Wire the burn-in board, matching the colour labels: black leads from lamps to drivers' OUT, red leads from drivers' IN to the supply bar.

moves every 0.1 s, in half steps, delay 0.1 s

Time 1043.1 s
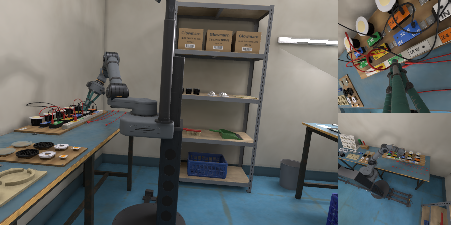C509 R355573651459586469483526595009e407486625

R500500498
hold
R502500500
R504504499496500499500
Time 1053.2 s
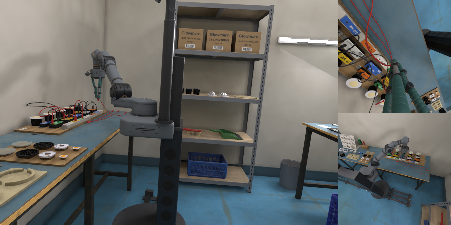C509 R368551678502600498598498519010e398491632

R427508550531466531500
R424516545530466534500
R422528541526468536500
R425542539524468537500e508552485
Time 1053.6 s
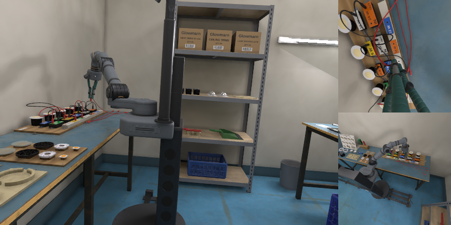C509 R351554687476596516588514545010e398495626

R437560535522472533500
R454570526514480526500
R470566515509486519500
R483554509506492511500
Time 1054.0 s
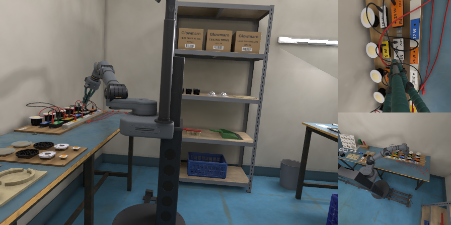C509 R340567693456587521575524561010e399508625

R492536503503496506500
hold
R500504500
hold
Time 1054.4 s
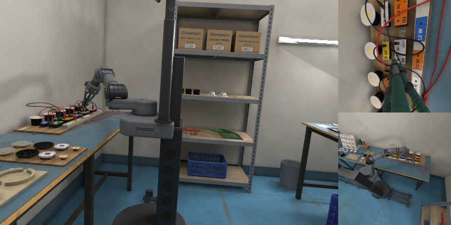C509 R339572694453586521574525563010e400511625

hold
hold
hold
R503506495
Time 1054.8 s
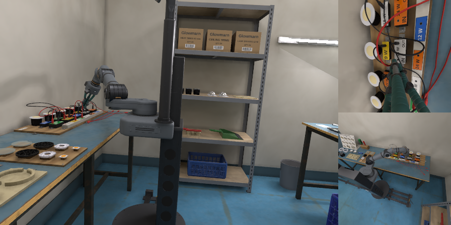C509 R339572693453586521574525563010e400511625

R503512493498500500500
R499512496
R499512504
R497510507
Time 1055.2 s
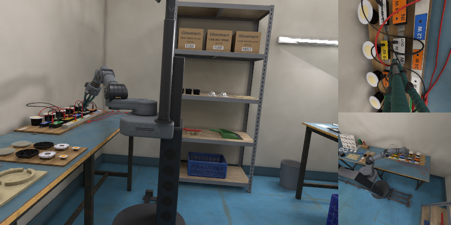C509 R339574693453586520574526563010e400512625

R495510507
R498510502
R502510500
R502510498
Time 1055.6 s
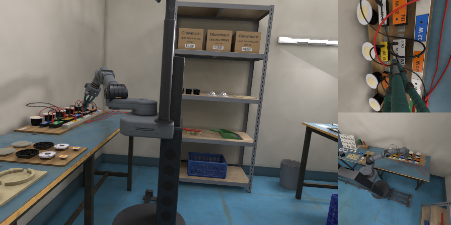C509 R339576694453586520574526563010e400513626

hold
hold
R500522498
R500534498
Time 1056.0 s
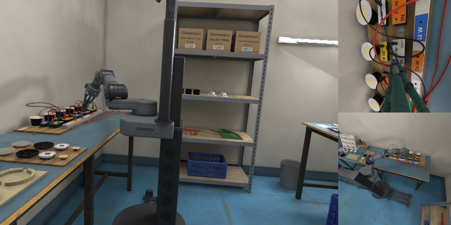C509 R339576694452585521574526563010e400514625

R498534498
R498526498497500496500
R498514498
R498500498
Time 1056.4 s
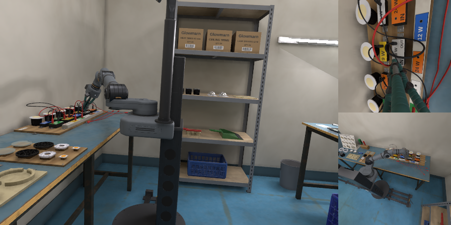C509 R339577694452585521574526563010e400514625

R498498498
hold
hold
R498498498500500500514
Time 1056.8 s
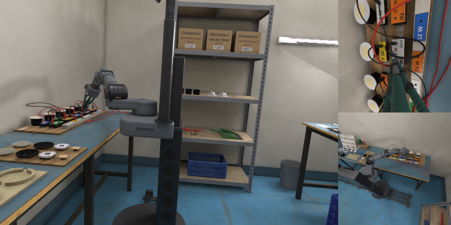C509 R339577694454586520574525562010e399513626

hold
hold
R502500502
R502500502
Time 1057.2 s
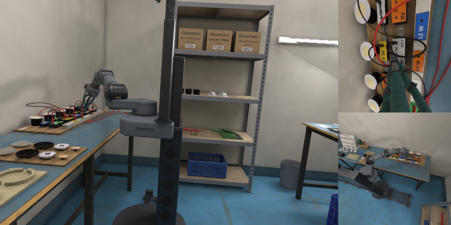C509 R339577693454586520574525562024e399513626

hold
R508490499500498500500
R522468496497494496500
R543442493496486490500
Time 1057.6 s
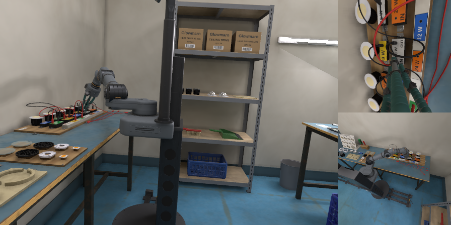C509 R341574693454587519573525564024e400511626

R564422494495474485500e523442527
R576418496494464479500e524438545
R579428501494460475500e520444560
R576446504493458471500
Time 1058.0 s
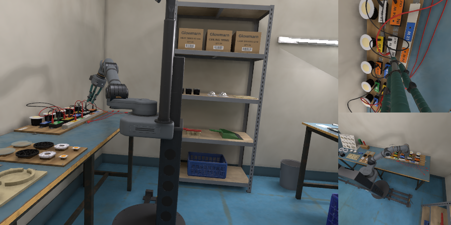C509 R356557692464593506559517579024e405498634

R572464504496460466500
R572478504500464462500
R567488503501466459500
R561498504503468459500
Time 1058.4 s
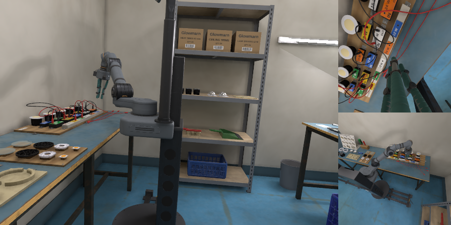C509 R372551693490600499538504593024e406492643

R556506505507472458500
R549512504511474456500
R545512503513476453500
R541516503515478453500
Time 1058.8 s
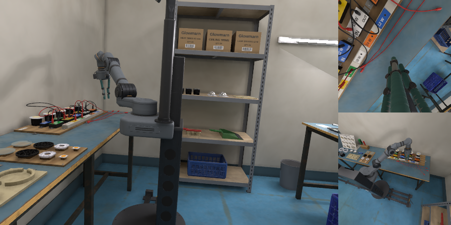C509 R383553694522597508517488598024e401492642

R537518504519478454500
R533518503521480456500
R527516504523482456500
R525520506525482455500e455516451
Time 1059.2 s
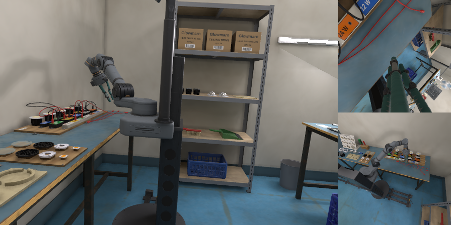C509 R390557695550583526496472596024e393492632

R521522505525482455500
R516520501524484462500
R515518504523488468500
R512514502518490475500
